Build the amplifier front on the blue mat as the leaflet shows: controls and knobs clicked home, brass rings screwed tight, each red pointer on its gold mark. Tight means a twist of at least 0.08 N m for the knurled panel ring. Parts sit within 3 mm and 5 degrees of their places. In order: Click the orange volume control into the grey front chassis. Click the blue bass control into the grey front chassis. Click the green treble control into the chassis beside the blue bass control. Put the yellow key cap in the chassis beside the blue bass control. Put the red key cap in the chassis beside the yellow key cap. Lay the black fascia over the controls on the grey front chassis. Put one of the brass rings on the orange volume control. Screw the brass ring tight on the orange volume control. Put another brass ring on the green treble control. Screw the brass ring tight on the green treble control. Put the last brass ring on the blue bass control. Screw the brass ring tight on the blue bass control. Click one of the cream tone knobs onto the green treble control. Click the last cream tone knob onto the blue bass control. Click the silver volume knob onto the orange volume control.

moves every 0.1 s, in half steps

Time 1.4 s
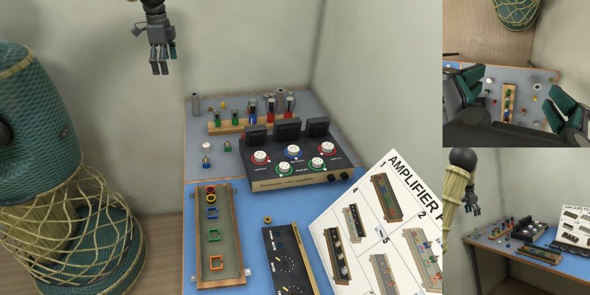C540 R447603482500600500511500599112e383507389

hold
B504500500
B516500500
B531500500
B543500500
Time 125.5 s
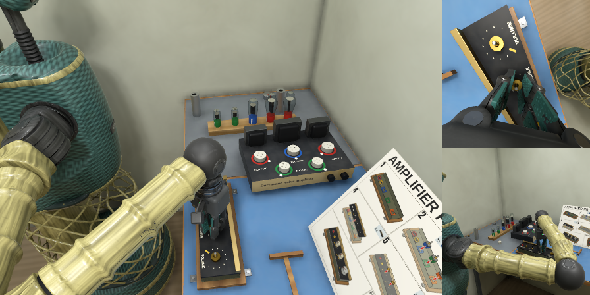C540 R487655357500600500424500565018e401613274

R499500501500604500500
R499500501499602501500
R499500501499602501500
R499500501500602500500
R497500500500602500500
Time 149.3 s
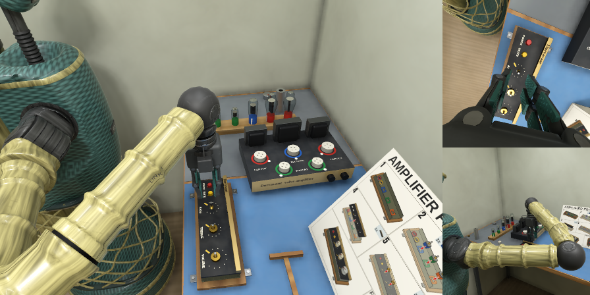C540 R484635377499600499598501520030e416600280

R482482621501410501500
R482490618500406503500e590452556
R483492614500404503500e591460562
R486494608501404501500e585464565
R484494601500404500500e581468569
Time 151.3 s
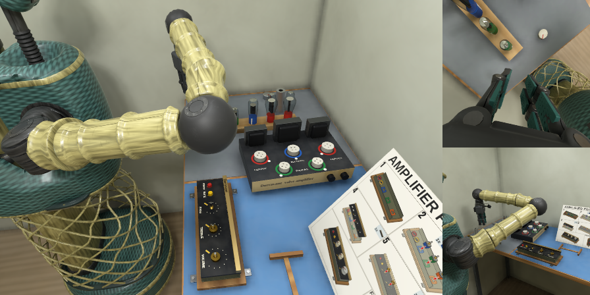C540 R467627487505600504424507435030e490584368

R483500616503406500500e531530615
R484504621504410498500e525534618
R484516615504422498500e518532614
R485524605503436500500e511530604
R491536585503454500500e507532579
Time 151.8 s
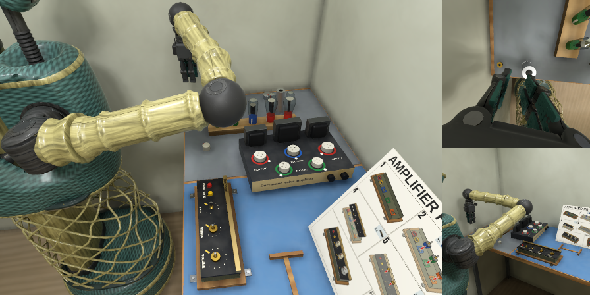C540 R462630518500600508492508401030e497592400

R496550565503474500500e504534562
R501570548501488499500e505538541
R504586537e506548528
R503586525e506550517
R503580514e504544510
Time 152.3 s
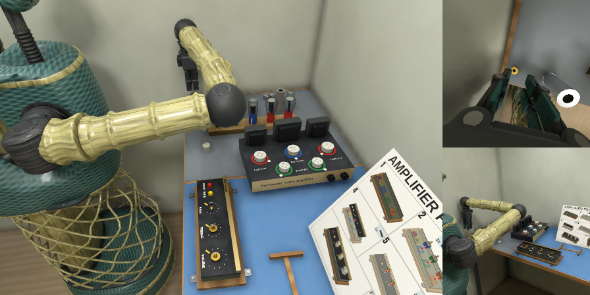C540 R462646531499600508506508400030e498603412

R502570504e504536498
R500558500e504530493
R500542500e503526497
R500526500e501514499
R500514500
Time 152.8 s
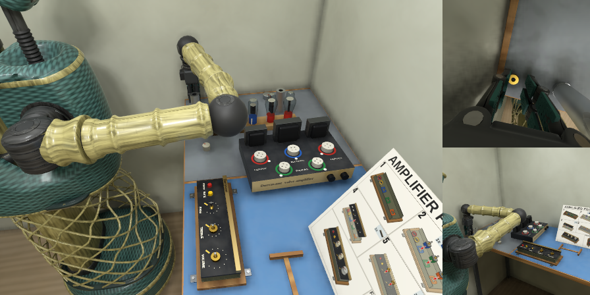C540 R462662533499600509505509401030e499611413

R501504499
hold
hold
hold
R500506508
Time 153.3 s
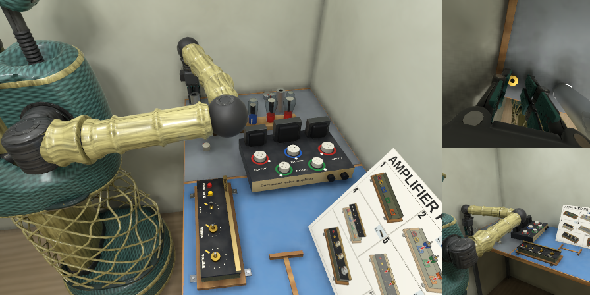C540 R462664533499600509505509401030e499611412

R500512514
R500514511
R500514506
hold
hold
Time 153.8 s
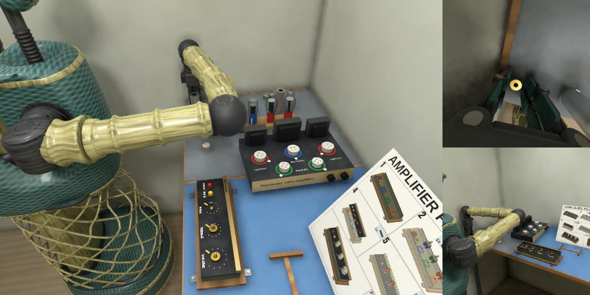C540 R462667535500600509505509400030e498612415

R499502499500500500485
hold
hold
hold
hold
R499502501500500500495
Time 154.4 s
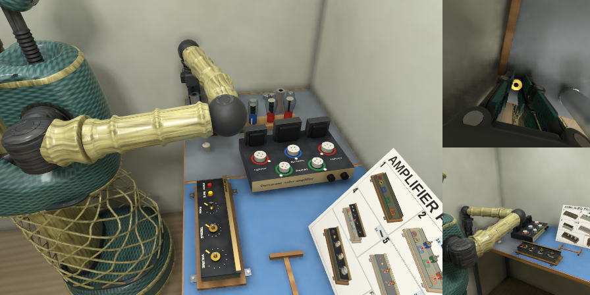C540 R462667534500600509505509400019e498612414

hold
hold
R500488497501500501490e500502497
R500472494e500494494
R501464493e500484492
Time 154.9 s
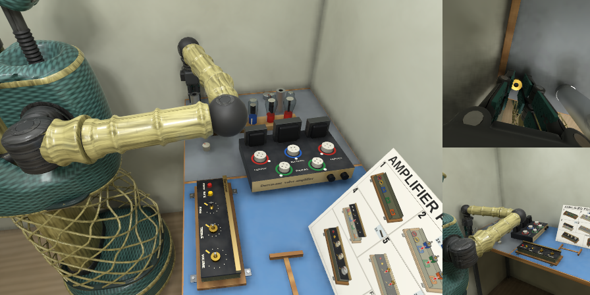C540 R462664534499600509505509401018e499611414

R501462493e498480496
R501470493e498482496
R500480494e499488499
R500488497e500496497
hold
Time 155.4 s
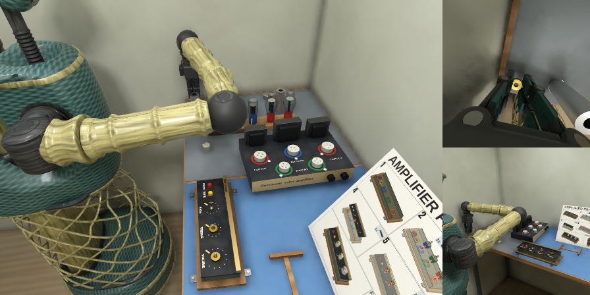C540 R462657532499600509505509401018e498608412

hold
hold
hold
R500480500
R500456497e497476500
R501432487e497466489
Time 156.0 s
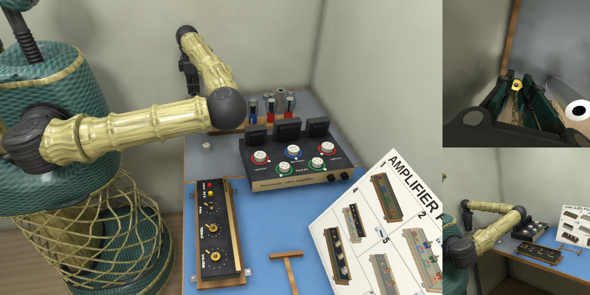C540 R462650532499600509505509401018e498605412

R502418474e497460477
R506416450500498500500e496456455
R508426428500496500500e497466431
R512444404500494500500e496482408
R516462388499492501500e495494393
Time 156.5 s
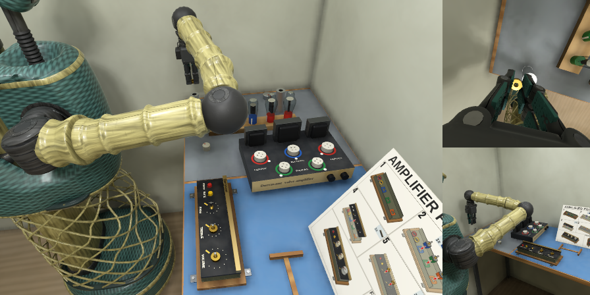C540 R464632516500600510508510401018e497596396

R516480379497492500500e492508381
R516494377497492500500e484512380
R516500377497490500500e479520377
R516502377499488501500e472524373
R514504375499490501500e463524376
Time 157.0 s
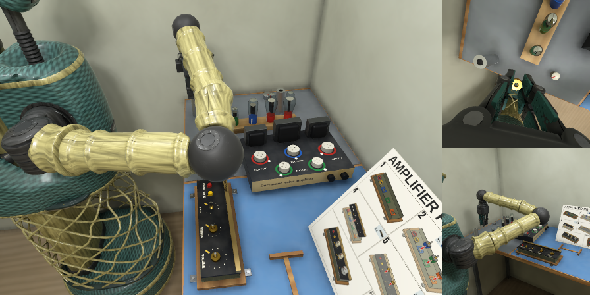C540 R469629479499600510518510402018e492600362

R515502374496490502500e456522375
R515502374497488500500e448526378
R515504374497488500500e439526378
R515504374497488500500e431522381
R516502377497488500500e425522387
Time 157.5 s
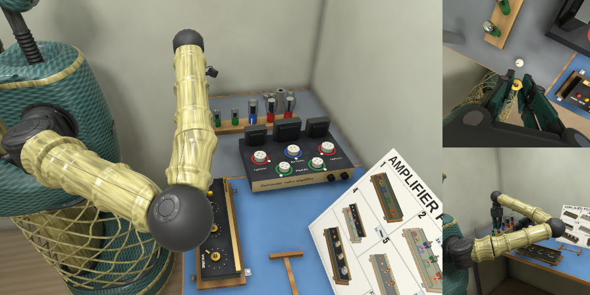C540 R474629444498600509528509404018e476606327

R516502377497490500500e417524387
R515504374497490500500e408520393
R514502375497490500500e403516399
R514502375497490500500e392496405
R516504377497490500500
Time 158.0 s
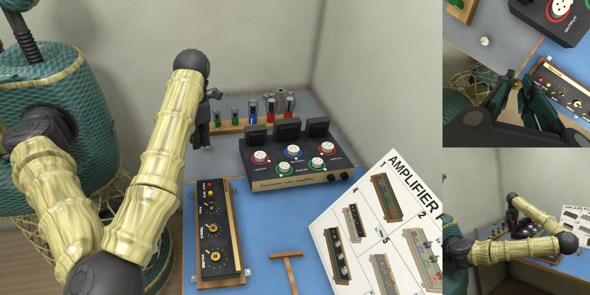C540 R477630413498600508536508407018e450610298

R516506377499492501500
R516514379499492501500
R516522385499494499500
R512534401499496499500
R508544422
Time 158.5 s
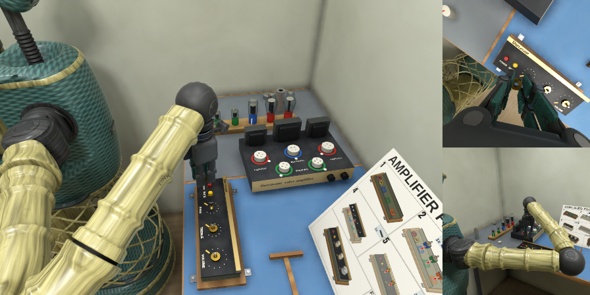C540 R481635382497600508542508410018e421613281

R507550449497498500500
R504548473
R501538490
R500522497
R500512500
